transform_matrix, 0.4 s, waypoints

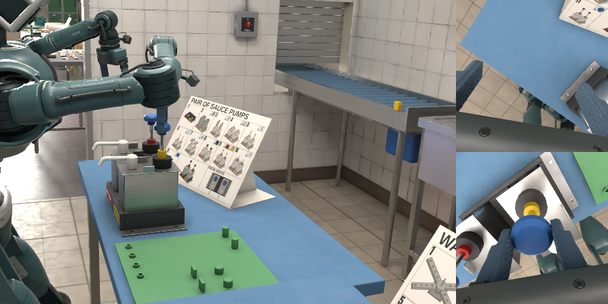R 422 -26 272, 0 1 -100, -35 -94 0, 42. L 367 413 317, 15 6 -99, 43 -90 1, 107. Base. Camera 97 -1418 623, 33 90 -28, 94 -34 4
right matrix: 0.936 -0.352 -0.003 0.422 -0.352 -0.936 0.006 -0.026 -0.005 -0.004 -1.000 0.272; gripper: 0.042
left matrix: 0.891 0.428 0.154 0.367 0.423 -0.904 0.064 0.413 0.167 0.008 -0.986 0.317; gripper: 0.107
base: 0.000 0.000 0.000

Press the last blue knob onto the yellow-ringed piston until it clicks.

right matrix: 0.936 -0.351 -0.003 0.422 -0.351 -0.936 0.006 -0.026 -0.005 -0.004 -1.000 0.262; gripper: 0.031
